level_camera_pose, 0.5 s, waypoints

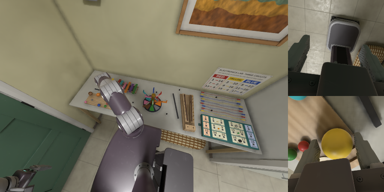R -343 887 521, 0 100 0, 69 0 73, 66. L -505 610 -100, 0 100 0, 26 0 97, 94. Base. Head -75 58. Camera 923, 0 85 53, 100 0 0
R414722380500600500569500573066 L374653225500600500526500597094 B500500500 E500500

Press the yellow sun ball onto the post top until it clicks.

R414722381500600500569500573026
